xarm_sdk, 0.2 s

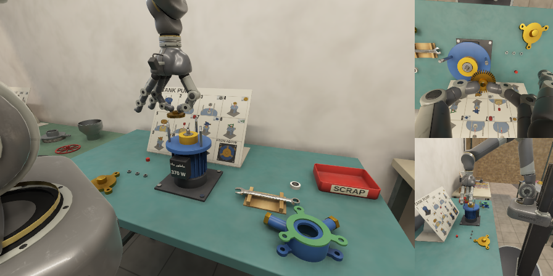R 463 207 231, 0 0 -100, -38 93 0, 12, tips 0 -20 158, 30 115 165, 0 15 160, -30 111 168. Camera 104 -285 371, 66 66 -36, 70 -71 -2
arm.set_servo_cartesian([462.5, 206.7, 230.8, 179.8, 0.0, -158.0])
arm.set_gripper_position(66)
arm.move_thumb(0.0, -20.1, 158.4)
arm.move_index(30.3, 115.3, 164.5)
arm.move_middle(0.0, 15.1, 160.4)
arm.move_ring(-30.3, 110.6, 167.8)

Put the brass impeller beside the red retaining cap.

arm.set_servo_cartesian([457.4, 256.9, 213.6, 179.6, -0.1, -157.9])
arm.set_gripper_position(0)
arm.move_thumb(0.0, -10.1, 153.3)
arm.move_index(30.3, 108.3, 169.5)
arm.move_middle(0.0, 0.1, 152.4)
arm.move_ring(-30.3, 107.6, 169.8)
